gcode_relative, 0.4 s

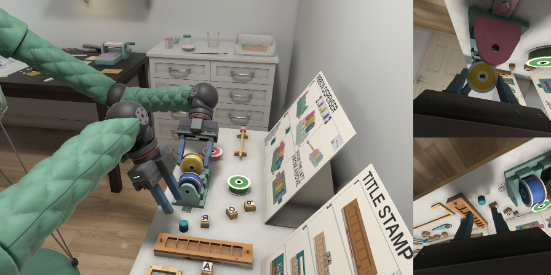R 630 -350 79, 39 -23 -89, 54 84 1, 40. L 701 -205 82, -29 -76 -58, 93 -36 1, 63. Base. Camera 587 -900 549, 19 85 -49, 98 -20 1

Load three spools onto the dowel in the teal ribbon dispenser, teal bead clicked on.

T1 G91 G1 X2.1 Y-1.0 Z-7.2 A-0.7 B-0.2 C0.7 S40.5
T2 G91 G1 X-0.4 Y-0.9 Z-11.2 A-0.1 B0.5 C0.6 S50.0
